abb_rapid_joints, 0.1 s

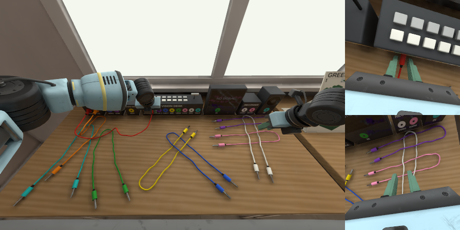R joints 121 79 -98 121 72 -68 46, 490 -384 126, 42 1 -91, 1 -100 -1, 27. L joints 120 21 -110 80 74 -62 67, 649 114 61, 40 1 -92, 1 -100 0, 26. Torso joints 416. Base. Head 0 46. Camera 190 0 504, 70 0 -72, 0 -100 0
T_ROB_R: MoveAbsJ [120.8,78.6,-98.2,121.3,71.9,-68.4,45.8], vmax, fine, tool0;
T_ROB_R: g_MoveTo 27.1;
T_ROB_L: MoveAbsJ [119.5,20.9,-109.6,80.0,74.3,-61.9,66.9], vmax, fine, tool0;
T_ROB_L: g_MoveTo 26.1;
Set_torso [415.7];
Set_base [0.0,0.0,0.0];
Set_head [0.0,45.7];

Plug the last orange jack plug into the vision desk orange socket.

T_ROB_R: MoveAbsJ [120.9,78.6,-98.2,121.4,71.9,-68.5,45.9], vmax, fine, tool0;
T_ROB_L: MoveAbsJ [121.6,23.7,-108.4,84.3,75.7,-63.4,64.7], vmax, fine, tool0;
